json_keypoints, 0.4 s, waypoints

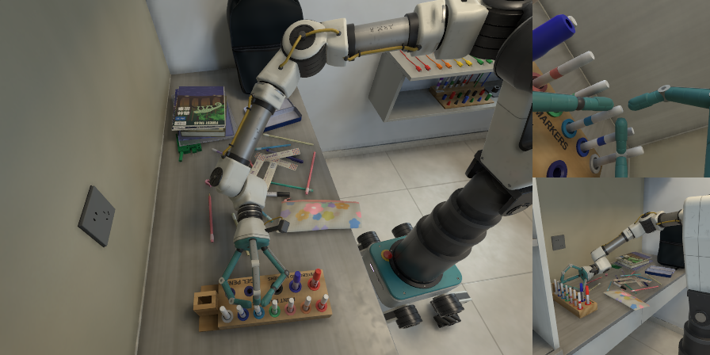R 630 137 114, 13 99 -9, 82 -6 57, 21, tips 0 -17 167, 14 8 167, -15 9 167. Base. Camera 622 250 697, -12 -60 -79, -97 23 -3
{"arm": {"points": [614.5, 19.0, 124.4, 613.6, 138.7, 101.9, 647.3, 136.3, 125.3], "thumb": [0.0, -17.3, 167.4], "index": [14.4, 8.0, 167.0], "middle": [-14.8, 8.6, 167.5]}, "base": [0.0, 0.0, 0.000]}

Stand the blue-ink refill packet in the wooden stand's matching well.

{"arm": {"points": [612.3, 0.7, 128.4, 611.3, 120.4, 106.0, 645.1, 118.0, 129.3], "thumb": [0.0, -17.3, 167.3], "index": [13.6, 7.4, 166.9], "middle": [-14.9, 8.0, 167.5]}, "base": [-0.1, 0.0, 0.000]}
